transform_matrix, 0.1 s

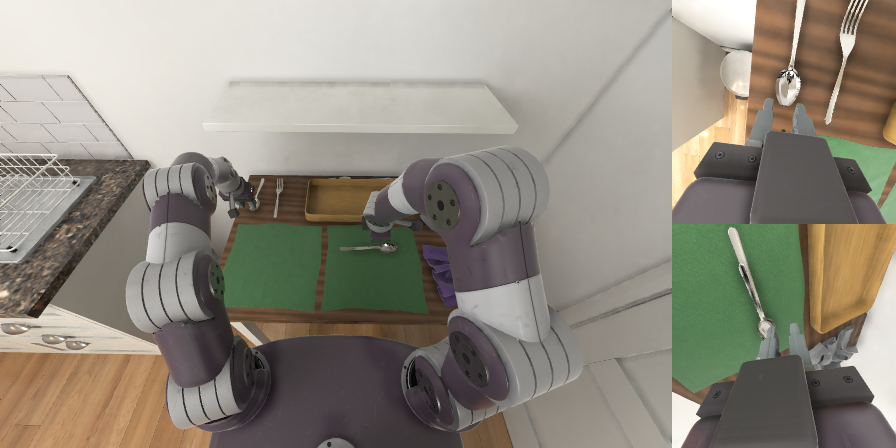R 454 -128 102, 41 -15 -90, 91 -1 41, 18. L 607 312 54, 34 -1 -94, -3 -100 0, 30. Base. Head 0 52. Camera 17 1 695, 61 0 -79, 0 -100 0
right matrix: 0.069 0.911 0.407 0.454 0.989 -0.010 -0.146 -0.128 -0.129 0.413 -0.902 0.102; gripper: 0.018
left matrix: 0.941 -0.030 0.337 0.607 -0.028 -1.000 -0.011 0.312 0.337 0.001 -0.941 0.054; gripper: 0.030
base: 0.000 0.000 0.000
head: 0.001 0.908

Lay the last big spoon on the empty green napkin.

left matrix: 0.942 -0.030 0.335 0.597 -0.029 -1.000 -0.010 0.322 0.336 0.000 -0.942 0.054
base: 0.009 -0.008 -0.001
